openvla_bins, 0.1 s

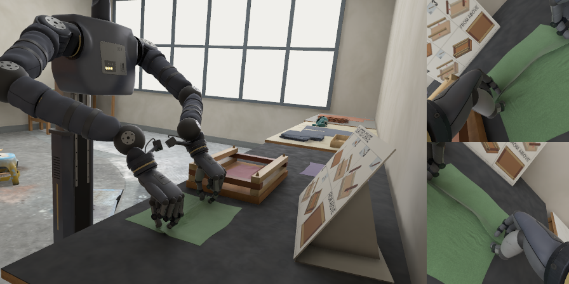R -114 200 755, -9 98 19, 93 15 -33, 7, tips 15 28 123, 17 55 121, 7 45 63, -10 42 56, -22 42 51. L -17 172 940, -9 98 19, -82 -18 54, 9, tips 14 -26 123, 17 -57 122, 7 -44 63, -10 -41 57, -22 -42 51. Base. Camera 1160, 8 -98 -19

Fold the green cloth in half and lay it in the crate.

128 128 128 128 128 128 0 128 130 127 128 128 128 128 128 128 128 128 128 128 128 128 128 128 128 128 128 128 0 128 128 128 128 128 128 128 128 128 127 127 128 128 128 128 128 128 128
